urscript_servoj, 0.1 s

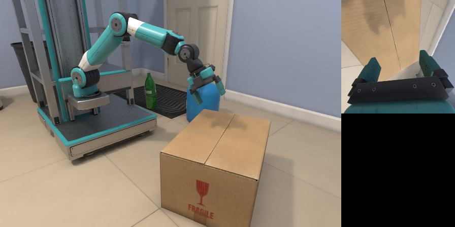R joints -25 41 75 2 33 92, 823 166 408, 48 19 -86, 80 32 52, 94. Torso joints 30. Camera 1333 -479 674, -70 60 -39, 65 76 0
servoj([-0.4316, 0.7155, 1.3014, 0.0283, 0.5835, 1.5984])
rq_move(0)
set_torso([0.030])

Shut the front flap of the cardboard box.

halt
